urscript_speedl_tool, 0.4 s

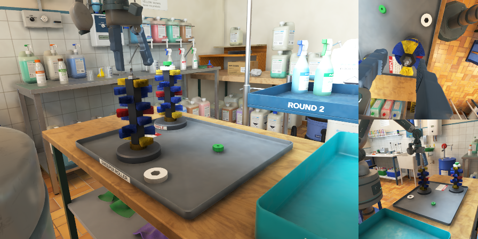R -152 34 652, 0 100 0, -83 0 -56, 67. Camera 303, -1 28 96, 100 4 0

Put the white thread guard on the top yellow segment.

speedl(in_tool([0.124, 0.022, 0.005, 0.00, -0.01, 0.54]), a=5)
rq_move(64)
